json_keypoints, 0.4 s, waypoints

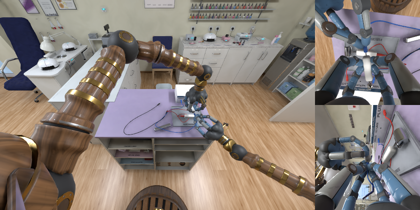R 613 -174 101, 70 72 4, -48 51 -72, 4, tips 0 -9 179, 10 0 179, 1 15 180, -13 -1 179. L 679 -139 111, 0 0 -100, -87 50 0, 23, tips 0 23 177, 20 -9 174, 6 -20 175, -20 7 175. Base. Camera 116 10 702, 68 12 -72, 17 -98 0
{"right": {"points": [529.1, -260.0, 96.5, 618.6, -180.2, 109.7, 607.0, -168.0, 92.5], "thumb": [0.0, -9.0, 179.2], "index": [9.9, -0.1, 178.6], "middle": [0.7, 14.5, 179.5], "ring": [-13.0, -0.5, 179.2]}, "left": {"points": [679.3, -139.0, 230.9, 660.6, -128.5, 110.9, 698.0, -150.0, 110.9], "thumb": [0.0, 22.9, 177.2], "index": [19.7, -9.0, 174.5], "middle": [6.4, -19.9, 174.8], "ring": [-19.7, 7.1, 174.6]}, "base": [0.0, 0.0, 0.000]}

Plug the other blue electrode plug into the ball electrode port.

{"right": {"points": [535.2, -257.7, 97.2, 623.6, -176.9, 108.9, 614.0, -166.8, 94.6], "thumb": [0.0, -0.9, 173.9], "index": [-0.1, -0.1, 173.0], "middle": [-0.3, 1.5, 172.5], "ring": [-1.1, 0.5, 172.4]}, "left": {"points": [679.4, -139.0, 231.0, 667.1, -132.2, 111.0, 691.7, -146.3, 111.1], "thumb": [0.0, 4.2, 166.2], "index": [-2.2, 2.0, 161.5], "middle": [2.0, 2.2, 161.7], "ring": [2.2, -2.5, 161.5]}}
